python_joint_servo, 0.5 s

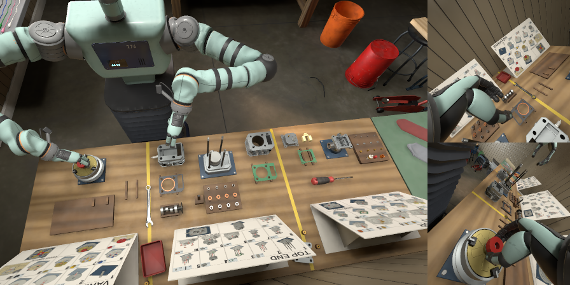R joints 88 83 -115 118 -64 22 121, 383 -240 101, 0 0 -100, 30 95 0, 29, tips 14 20 104, 18 62 106, 3 61 105. L joints 64 72 -44 137 92 -88 101, 406 135 279, -5 -26 -97, -98 17 0, 30, tips 13 -18 105, 18 -61 105, 4 -60 105. Torso joints 279. Base. Camera 775 201 965, -43 10 -89, 14 99 5
right.servo_j([1.541, 1.452, -2.003, 2.067, -1.119, 0.391, 2.114])
right.gripper.move(0.029)
right.move_thumb(0.014, 0.020, 0.104)
right.move_index(0.018, 0.062, 0.106)
right.move_middle(0.003, 0.061, 0.105)
left.servo_j([1.123, 1.253, -0.770, 2.394, 1.600, -1.529, 1.771])
left.gripper.move(0.030)
left.move_thumb(0.013, -0.018, 0.105)
left.move_index(0.018, -0.061, 0.105)
left.move_middle(0.004, -0.060, 0.105)
torso.move(0.279)
base.move(0.000, 0.000, 0.000)

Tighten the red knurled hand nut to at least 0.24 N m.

right.servo_j([1.892, 1.346, -2.474, 2.148, -1.144, 0.002, 2.589])
right.gripper.move(0.014)
right.move_thumb(0.014, 0.029, 0.103)
right.move_index(0.017, 0.053, 0.104)
right.move_middle(0.003, 0.057, 0.104)
left.servo_j([1.129, 1.258, -0.766, 2.395, 1.609, -1.531, 1.772])
left.move_index(0.018, -0.060, 0.105)
left.move_middle(0.004, -0.061, 0.105)
torso.move(0.277)
